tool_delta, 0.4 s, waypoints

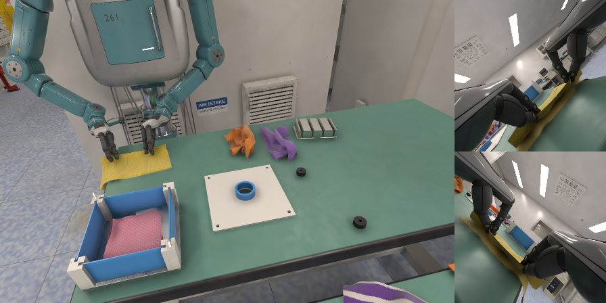R -426 477 691, 31 77 -56, 37 -64 -67, 0, tips 12 42 125, 23 46 124, 3 51 126. L -309 477 714, -8 76 -64, 10 64 76, 0, tips 13 -42 124, 25 -46 124, 2 -48 126. Base. Camera 503, -5 57 82, 100 8 0

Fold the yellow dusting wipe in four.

R500501498500500500500t503493499i499511501m501511499 L500499498500500500500t503507499i497489501m501489499 B500501500
